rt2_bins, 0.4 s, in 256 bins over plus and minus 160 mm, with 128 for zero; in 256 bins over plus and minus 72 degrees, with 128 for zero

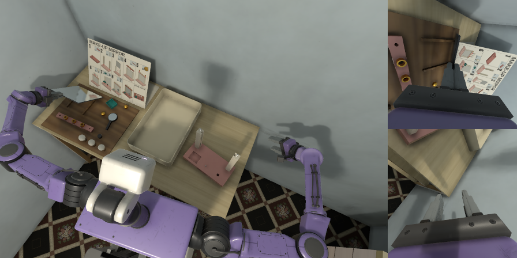R 549 -430 1001, 45 54 -71, 46 55 70, 46. L 493 732 939, 70 -11 -70, 69 -10 71, 5. Base. Camera 45 -143 1935, 44 10 -89, 30 -95 4

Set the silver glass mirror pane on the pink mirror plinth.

0 128 128 128 128 128 128 129 131 129 152 133 156 129 255 128 128 128
